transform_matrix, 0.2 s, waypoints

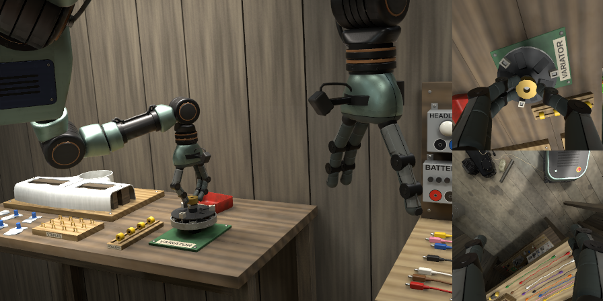R 448 -432 1120, 0 0 -100, 0 100 0, 126, tips 0 -75 146, 12 74 147, -12 74 147. L 463 360 907, 0 0 -100, -95 -31 0, 23, tips 0 21 145, 12 -19 146, -12 -20 146. Base. Camera 28 -981 1323, 37 91 -21, 92 -39 -7
right matrix: -1.000 0.000 -0.002 0.448 0.000 1.000 0.001 -0.432 0.002 0.001 -1.000 1.120; gripper: 0.126; thumb: 0.000 -0.075 0.146; index: 0.012 0.074 0.147; middle: -0.012 0.074 0.147
left matrix: 0.314 -0.949 0.005 0.463 -0.949 -0.314 0.000 0.360 0.002 -0.004 -1.000 0.907; gripper: 0.023; thumb: 0.000 0.021 0.145; index: 0.012 -0.019 0.146; middle: -0.012 -0.020 0.146
base: 0.000 0.000 0.000

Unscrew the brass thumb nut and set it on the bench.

right matrix: -1.000 0.000 -0.001 0.448 0.000 1.000 0.001 -0.432 0.001 0.001 -1.000 1.121
left matrix: 0.729 -0.684 0.004 0.462 -0.684 -0.729 0.002 0.362 0.002 -0.004 -1.000 0.910; gripper: 0.009; thumb: 0.000 -0.004 0.133; index: 0.012 0.002 0.137; middle: -0.012 -0.001 0.139
